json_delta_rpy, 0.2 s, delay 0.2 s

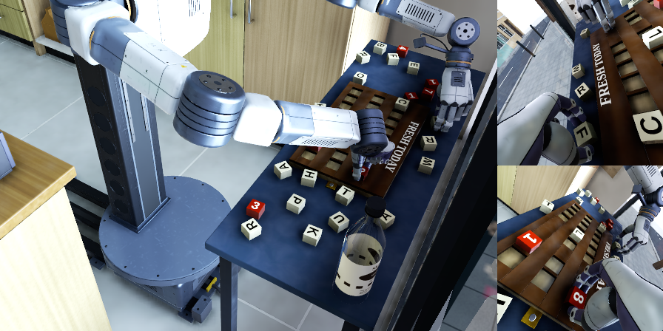R 585 31 794, 2 0 -100, -3 100 0, 26, tips 15 27 124, 23 68 125, 6 67 125, -10 43 56, -22 42 51. L 686 329 782, 0 0 -100, -37 93 -1, 38, tips 15 -20 125, 24 -73 126, 6 -73 125, -10 -40 66, -22 -39 60. Base. Camera 767 -810 1588, -35 63 -69, 86 51 3

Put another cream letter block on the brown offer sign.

{"right": {"grip": 0.36, "thumb": {"thumb_x": 0.1, "thumb_y": -4.5, "thumb_z": 0.1}, "index": {"index_x": 0.2, "index_y": 4.3, "index_z": 0.2}, "middle": {"middle_x": 0.1, "middle_y": 4.3, "middle_z": 0.2}}, "left": {"grip": 0.14, "thumb": {"thumb_x": 0.5, "thumb_y": -3.6, "thumb_z": -1.4}, "index": {"index_x": -0.9, "index_y": 2.3, "index_z": -0.9}, "middle": {"middle_x": 0.0, "middle_y": 2.4, "middle_z": -1.6}}}
